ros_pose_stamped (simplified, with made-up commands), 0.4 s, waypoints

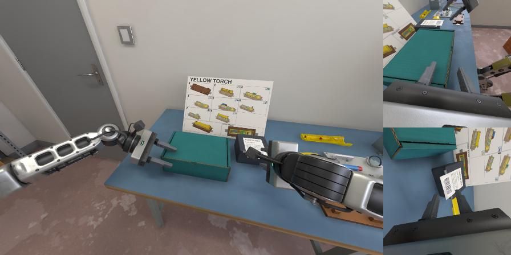R 459 -145 917, 77 5 -64, 64 4 77, 40. L 412 165 891, 17 -88 -45, -97 -7 -23, 52. Base. Camera 125 20 1243, 79 19 -58, 23 -97 0
right_pose: {position: {x: 0.4586, y: -0.1453, z: 0.9169}, orientation: {x: 0.620, y: 0.660, z: 0.311, w: 0.289}}
right_gripper: {position: 0.0397}
left_pose: {position: {x: 0.4116, y: 0.1649, z: 0.8912}, orientation: {x: 0.581, y: -0.622, z: 0.444, w: 0.279}}
left_gripper: {position: 0.0518}
base: {forward: 0.0000, left: 0.0000, turn_left: 0.000}

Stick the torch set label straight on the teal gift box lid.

right_pose: {position: {x: 0.4838, y: -0.1435, z: 0.8967}, orientation: {x: 0.620, y: 0.660, z: 0.310, w: 0.289}}
left_pose: {position: {x: 0.4138, y: 0.1917, z: 0.9363}, orientation: {x: 0.608, y: -0.601, z: 0.442, w: 0.273}}
left_gripper: {position: 0.0517}
base: {forward: 0.0001, left: 0.0000, turn_left: 0.000}
